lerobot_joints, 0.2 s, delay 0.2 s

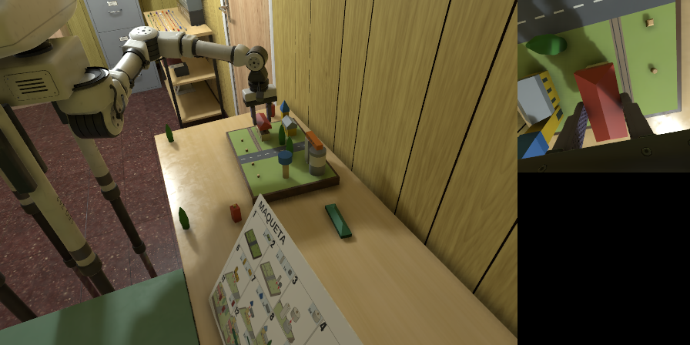R joints -78 102 98 102 80 79 62, 692 238 95, 1 0 -100, -99 -11 -1, 43. Torso joints 608. Base. Camera 557 -801 686, 8 78 -62, 98 -16 -8
{"j1.pos": -77.9, "j2.pos": 101.7, "j3.pos": 98.4, "j4.pos": 101.5, "j5.pos": 80.1, "j6.pos": 79.3, "j7.pos": 61.7, "grip.pos": 39, "t1.pos": 608.3, "forward.pos": 0.0, "left.pos": 0.0, "turn_left.pos": 0.0}

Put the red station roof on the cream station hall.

{"j1.pos": -77.8, "j2.pos": 101.0, "j3.pos": 99.3, "j4.pos": 101.8, "j5.pos": 81.0, "j6.pos": 78.5, "j7.pos": 61.4, "grip.pos": 31, "t1.pos": 608.3, "forward.pos": -0.2, "left.pos": 0.0, "turn_left.pos": 0.0}
